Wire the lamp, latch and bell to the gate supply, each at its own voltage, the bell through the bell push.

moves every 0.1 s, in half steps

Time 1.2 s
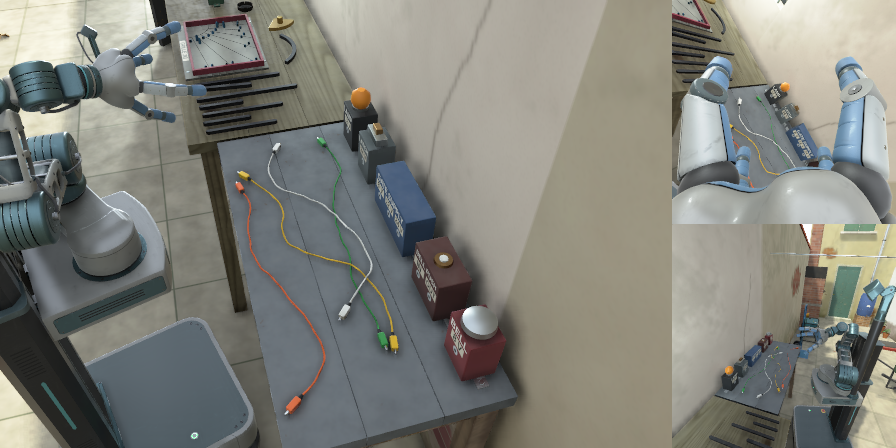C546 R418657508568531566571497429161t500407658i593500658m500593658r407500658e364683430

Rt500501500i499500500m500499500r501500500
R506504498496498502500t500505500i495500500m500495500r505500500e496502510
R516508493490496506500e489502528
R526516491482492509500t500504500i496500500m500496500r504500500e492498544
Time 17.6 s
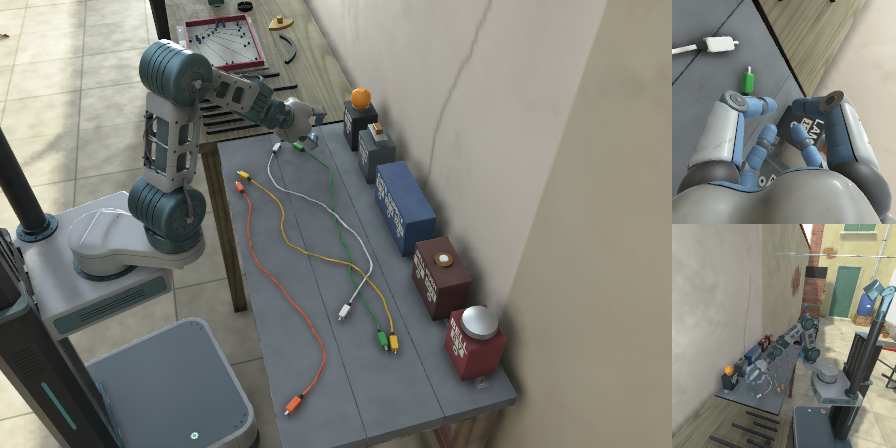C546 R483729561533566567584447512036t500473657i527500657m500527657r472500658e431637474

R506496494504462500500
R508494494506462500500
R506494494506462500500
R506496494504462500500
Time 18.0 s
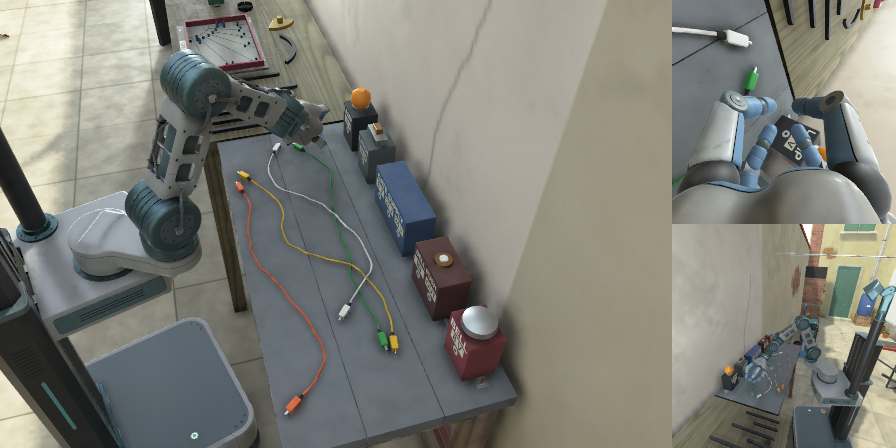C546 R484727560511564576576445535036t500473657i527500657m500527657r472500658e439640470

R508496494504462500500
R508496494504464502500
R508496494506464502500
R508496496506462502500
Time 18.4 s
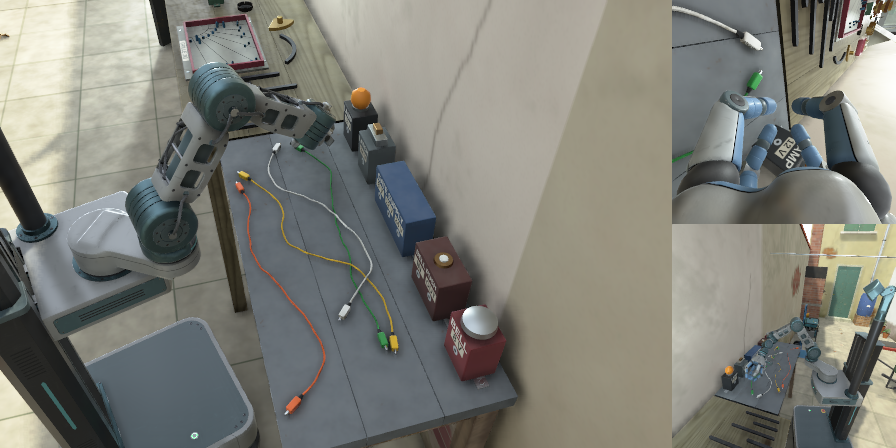C546 R484726559490561578564444552036t500473657i527500657m500527657r472500658e450646470

R508496496504462502500
R506496496504464502500
R506494496506464502500
R508494494506464502500
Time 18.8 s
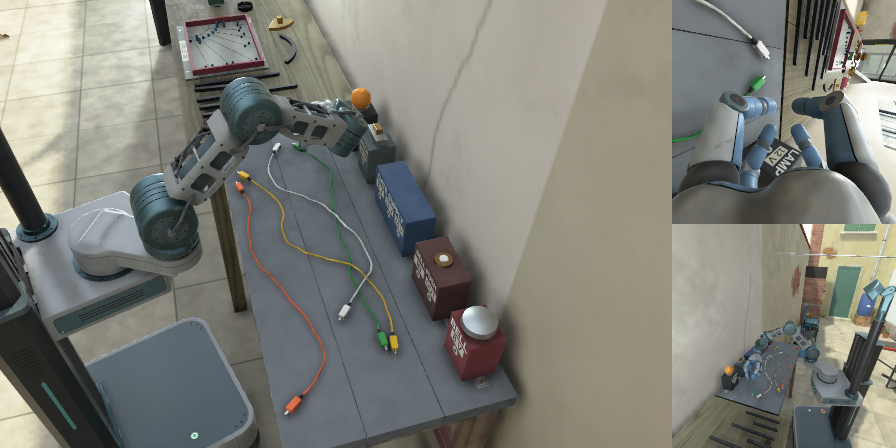C546 R485725558469558575549442565036t500473657i527500657m500527657r472500658e462655472

R510492492504472502500
R508490490502480502500
R504492492
hold
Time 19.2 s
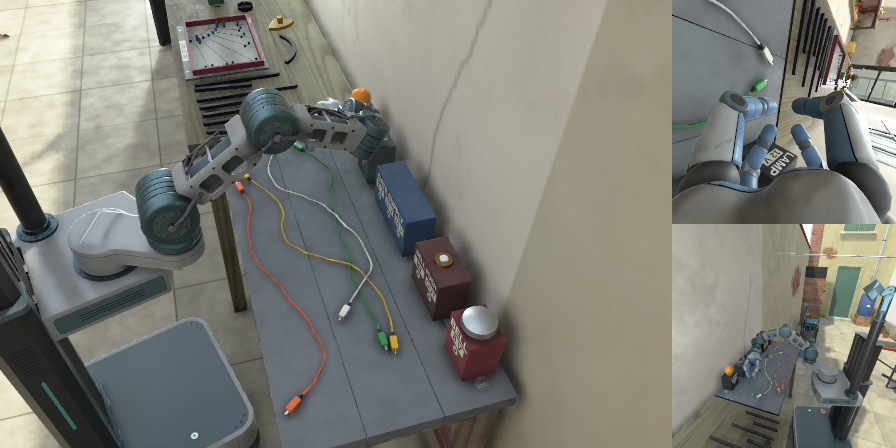C546 R487723556459557571541442570036t500473657i527500657m500527657r472500658e469662474

hold
R500500500500500500500
hold
R494506506500496500500
R485516517498492498500
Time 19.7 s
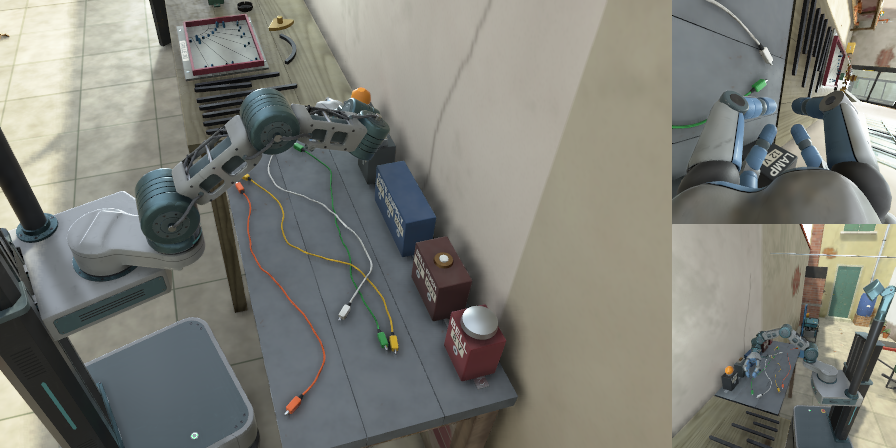C546 R486724556459557571540442571036t500473657i527500657m500527657r472500658e469663475

R473532529496482498500
R464548538494472496500
R466562537492470494500
R469566531494476494500
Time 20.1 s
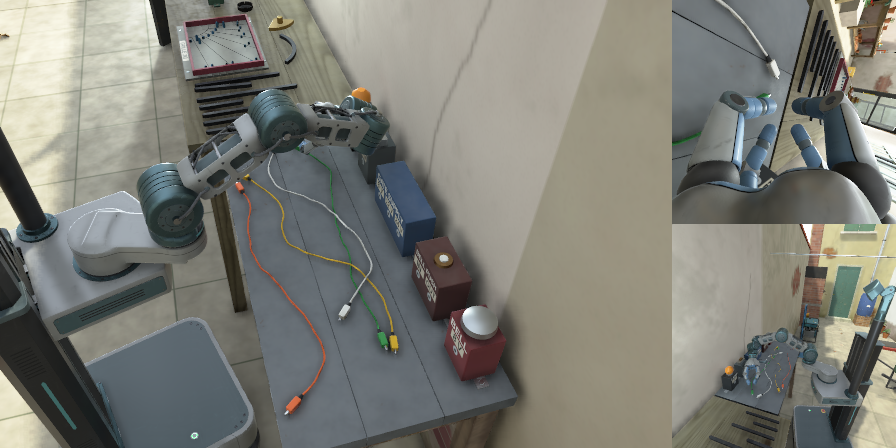C546 R479733563449561560526444579036t500473657i527500657m500527657r472500658e472670485

R479556521496486496500
R490542510
R496528504t500511500i489500500m500489500r511500500
R500520500t500506497i490500496m500490496r511500495e502514496
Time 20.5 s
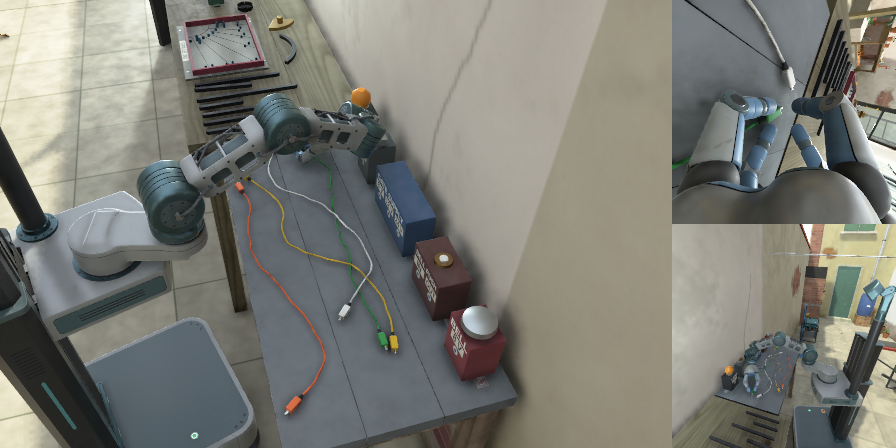C546 R476743565446563556520445581031t500475658i525500658m500525657r474500658e473675490

R500514500t500503500i496500500m500497500r504500500
Ri496500501m500497501
Rt500497501i499500502m500499502r497500501
Rt500497501i497500501m500497501
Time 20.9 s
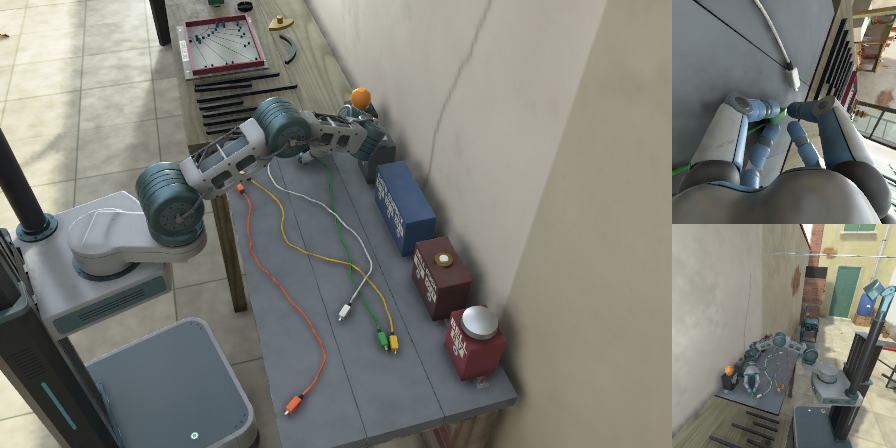C546 R476744565446563556520445581021t500479657i518500658m500519657r479500657e473677489

Rt500508497i488500494m500489494r513500495
Rt500518491i474500482m500474483r528500484
Rt500527484i464500471m500464472r540500472
Rt500521488i477500482m500477483r532500479
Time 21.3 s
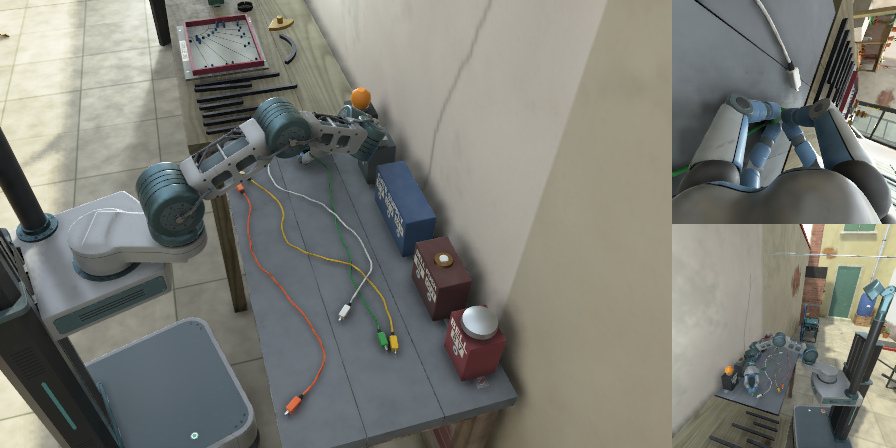C546 R476745565446563556520445581009t500481656i508500652m500509652r482500656e473677489

Rt500515492i486500490m500485490r523500486
R500496500t500510495i492500495m500492495r516500491
R500484500
R500470500500502500500
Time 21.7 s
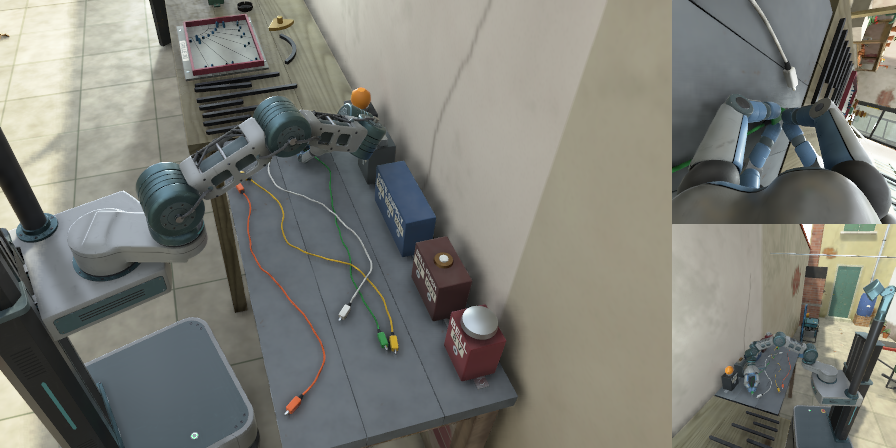C546 R476742565447563556520445581011t500481656i509500652m500510653r481500656e473676489

R498456496500512500500
R498450492500524500500
R497452486500534500500
R497462486500538500500
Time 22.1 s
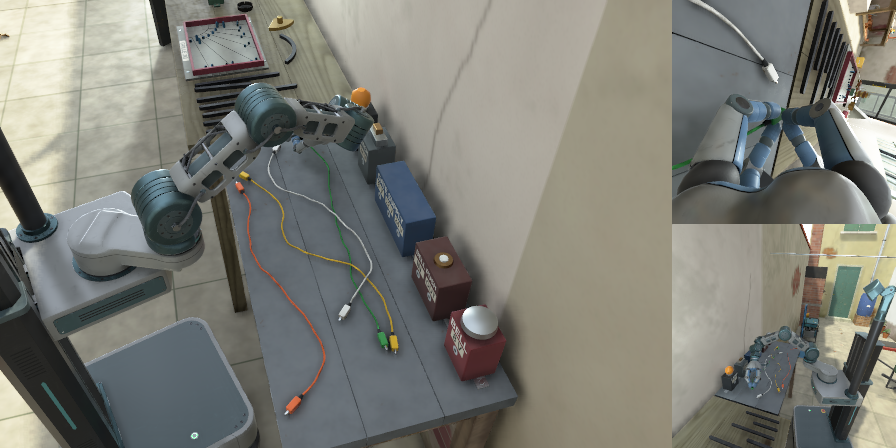C546 R476733564458563565535445576011t500481656i509500652m500510653r481500656e467664482

R497468484500538500500
R499472480500538500500
R501476476500540500500
R501478474500540500500
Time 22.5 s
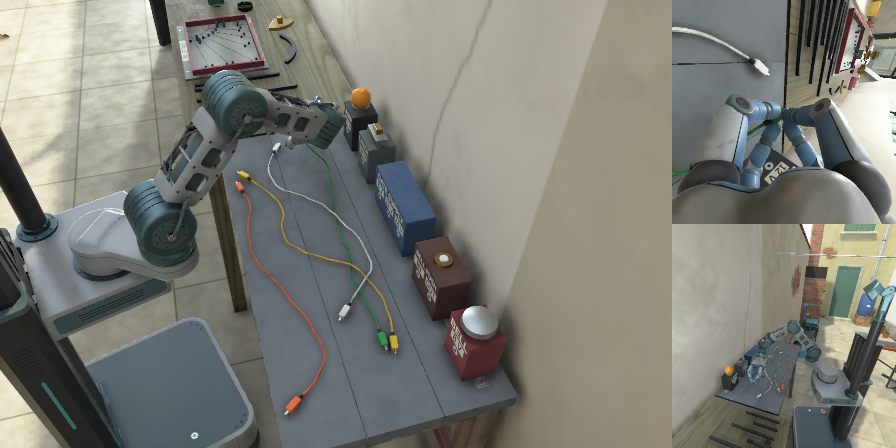C546 R477728560478563575555445563011t500481656i509500652m500510653r481500656e455651472

R503482474500538500500t500512495i489500494m500489494r519500490
R505486474500538500500
R507488472500538500500t500510495i491500495m500491495r517500491
R507490470498540500500t500513493i487500492m500487492r521500488
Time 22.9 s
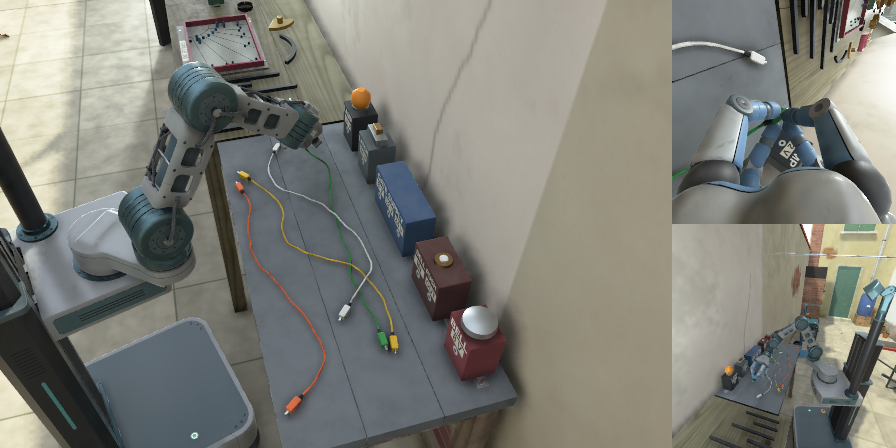C546 R478725555497563578569445547011t500481656i509500653m500510653r481500656e443643464

R507492472498540500500i488500493m500488493r520500489
R509494472500540500500i487500492m500487492r521500488
R511496472500538500500t500516492i484500489m500483489r525500485
R511498472498538500500t500518490i480500486m500480486r529500482
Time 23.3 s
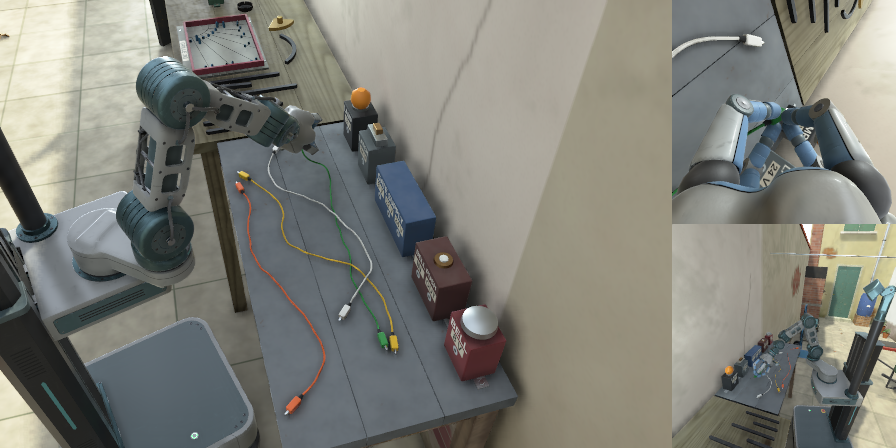C546 R481724548521563575581445523010t500481656i508500652m500510653r481500656e432637459

R511498474498540500500t500521488i477500483m500476483r533500478
R511500474500540498500t500518490i480500486m500480486r529500482
R511502476500540498500t500521488i477500483m500477483r532500478
R513504475498540500500t500523486i474500480m500474480r535500475
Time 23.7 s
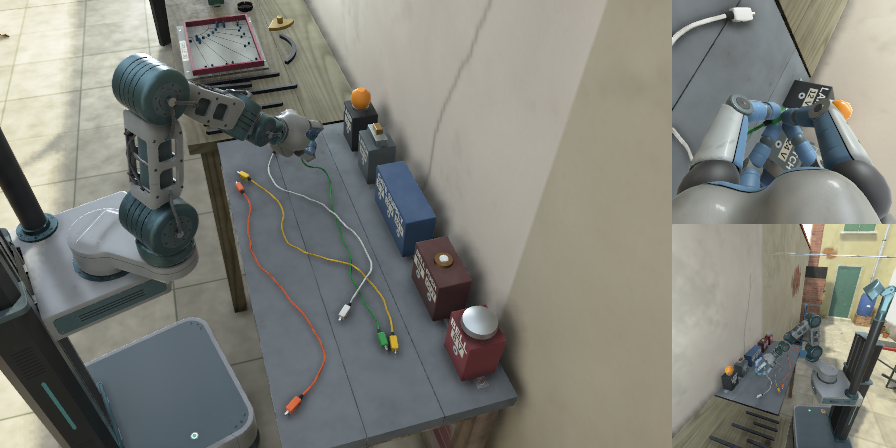C546 R484724542542563565584445499009t500481656i508500652m500509652r482500656e424634458

R515504475498540500500t500524485i473500478m500472478r537500473e482498503
R515504475498540500500e488502504
R515506477500540500500e493502516
R517508481500540500500e497504528
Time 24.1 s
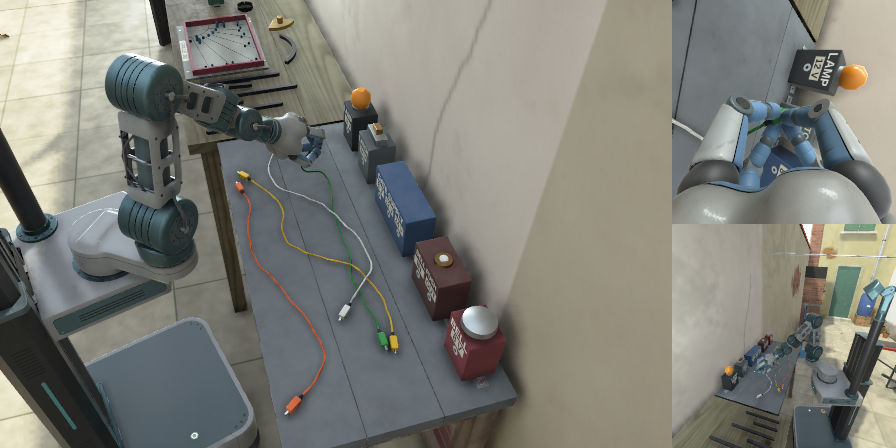C546 R487724537557563553581445478009t500482655i508500652m500509652r482500656e421634459

R521514483498540500500
R521514485500540500500
R522516491500540498500t500521487i476500481m500476481r533499476
R526520495500540498500t500524486i473500478m500472478r537499473
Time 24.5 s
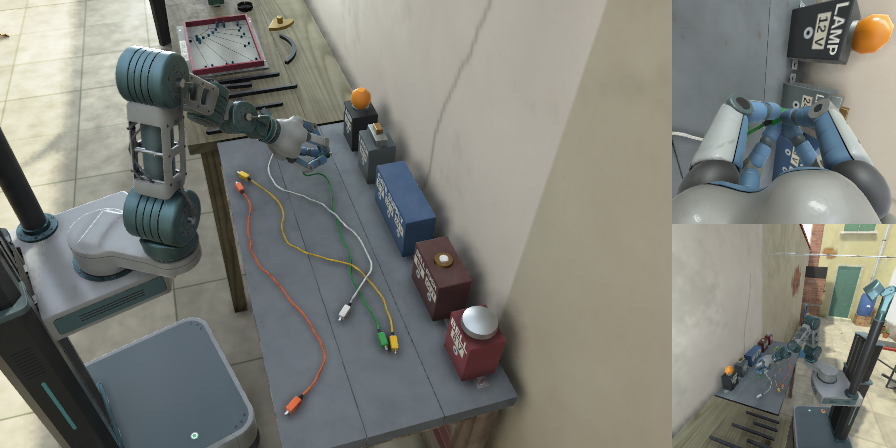C546 R493728534571563532570445454009t500482655i508500652m500509652r482500656e422636469

R536524501500538500500
R544526506500536500500
R542524508498522500500t500522487i476500481m500475481r534499476
R536518509498508500500i475500480m500474480r535499475
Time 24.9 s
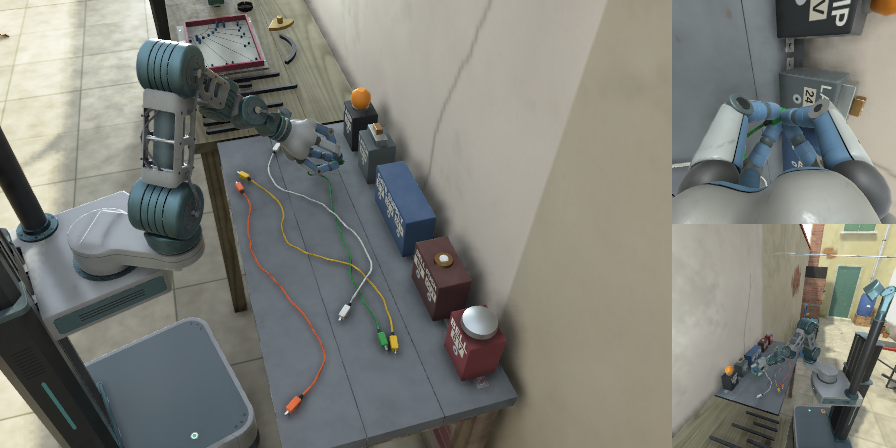C546 R501733534575564517559445441009t500482655i508500652m500509652r482500656e426640484

R522508503500502500500t500524486i473500478m500472478r537499473
R508502502t500519489i479500484m500478484r531499479
R500500502t500514493i486500490m500485490r523499486
Rt500509496i493500495m500492495r517499491
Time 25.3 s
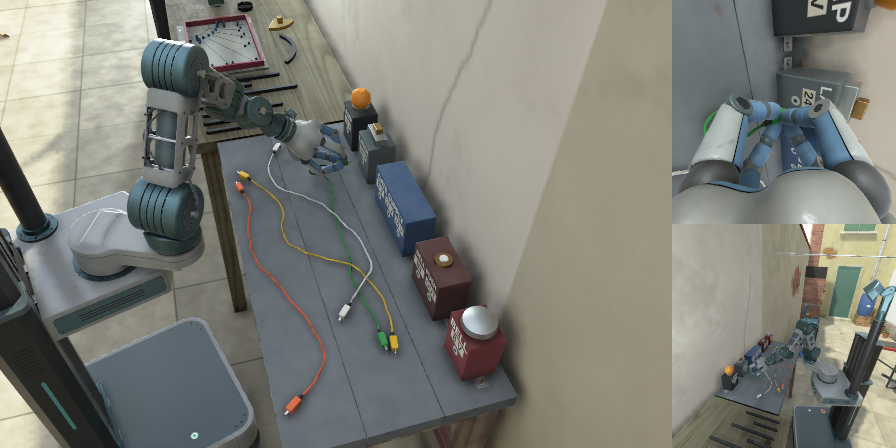C546 R503734535575564516559445440010t500481656i508500652m500510652r482500656e428641486

Rr517499491
R502500500r517499491
R516504503
R530510507
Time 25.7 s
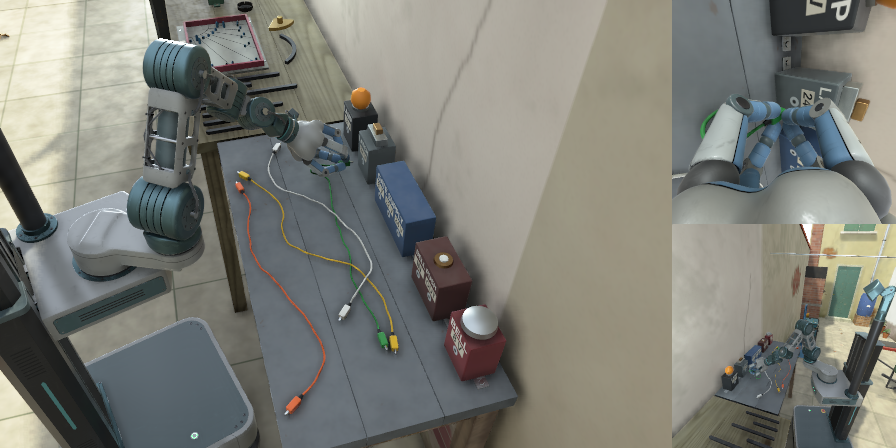C546 R506734535576563516559445440011t500481656i509500652m500510653r481500656e428642486

R532510509
R524502507
R518498505
R516500503
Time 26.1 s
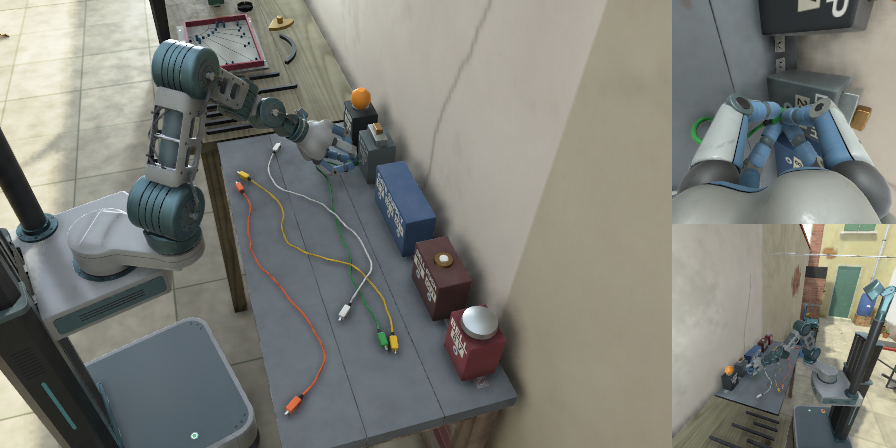C546 R511735537575564516559445441011t500481656i509500652m500510653r481500656e432643488

R516500503
R516500503
R520500505t500513493i487500492m500487492r522499488
R524500505t500516492i483500489m500483489r526499485
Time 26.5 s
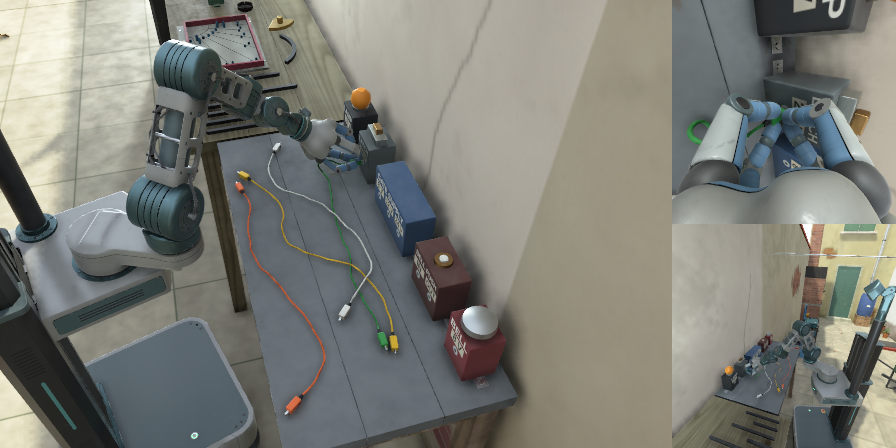C546 R512735537575564516560446441010t500481655i509500652m500510653r481500656e433644489

R520502503t500518490i480500486m500480486r529499481
R518500503t500521488i477500483m500476483r533500478
Rt500523486i474500480m500473480r536500475
Rt500524485i473500478m500472478r537500473
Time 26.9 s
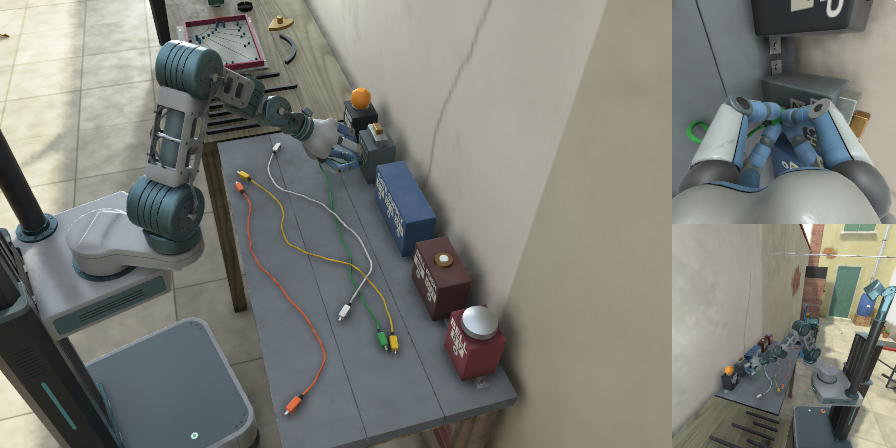C546 R513735537575564516560446441009t500482655i508500652m500509652r482500656e433644489

hold
hold
R516500503
R522502505
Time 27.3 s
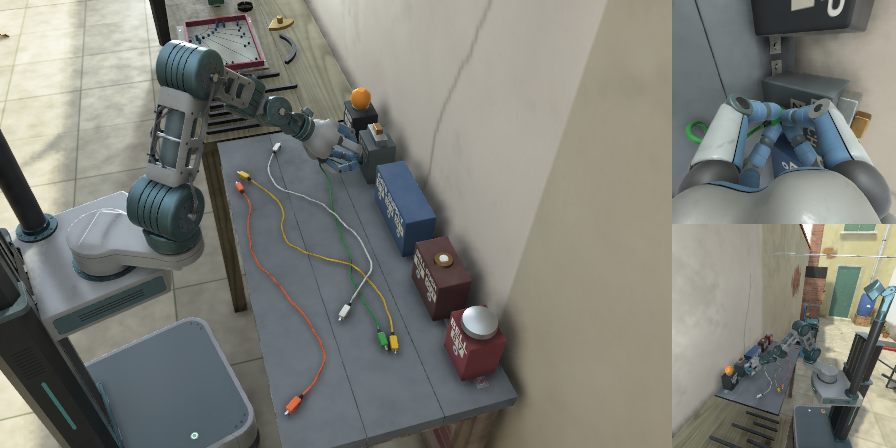C546 R513735537575565516560446441009t500482655i507500652m500509652r482500655e434644489

R528502507
R532500509
R532502509
R530502507t500519489i478500483m500477483r531500480
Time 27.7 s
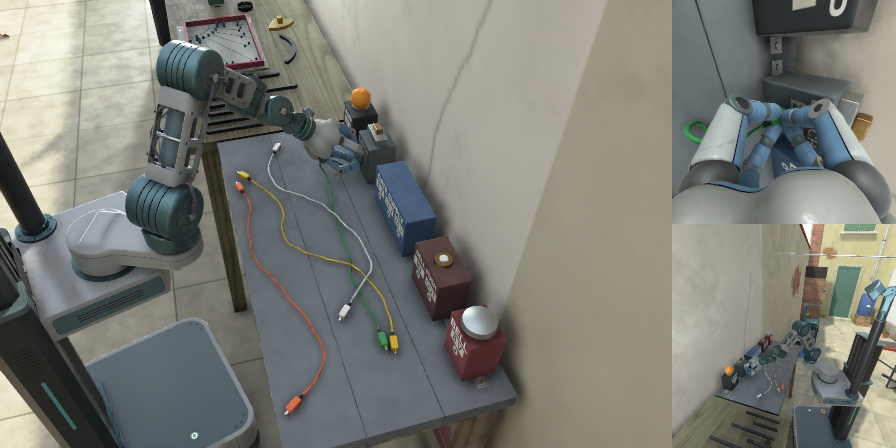C546 R514736538574565516561446442008t500482654i507500652m500509652r482500655e434645489

R520500505t500507497i491500495m500491495r513500494
R508498500t500499500i501500500m500501500r499500500
R504498500t500497500i503500500m500503500r497500500
R502500498t500496500i504500500m500504500r496500500
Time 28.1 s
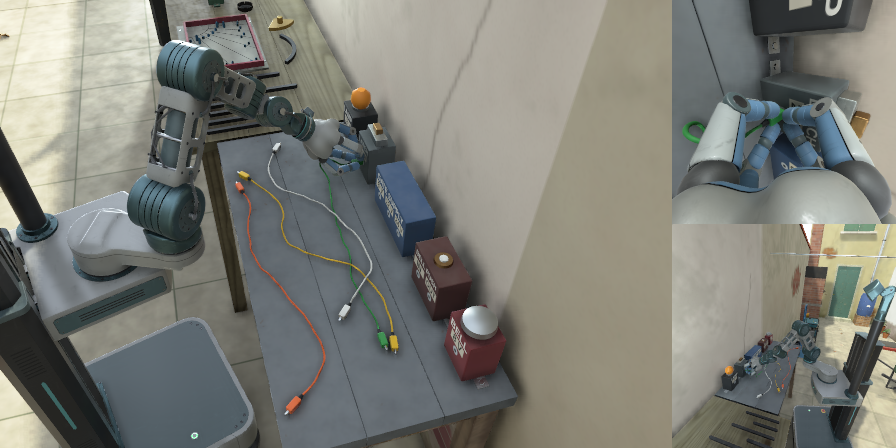C546 R514735538575564517560446441014t500479655i510500653m500511653r479500656e434644489

R498500498t500490501i514500502m500514502r491500500
R496498496t500488502i516500503m500517504r489500501
R490496496t500492502i518500504m500520505r493500501
R486494495t500499501i517500505m500519505r497500501
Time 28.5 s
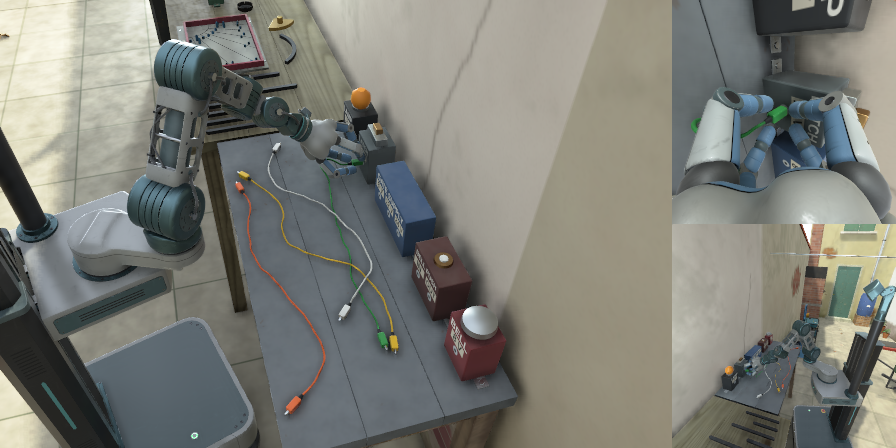C546 R512735537575564517559446441039t500467657i524500654m500526655r469500656e433644488

R480492493i516500505m500517505r500500501
R476492493i513500504m500513504
R482496495t500500501i504500502m500501501
Ri496500500m500494499
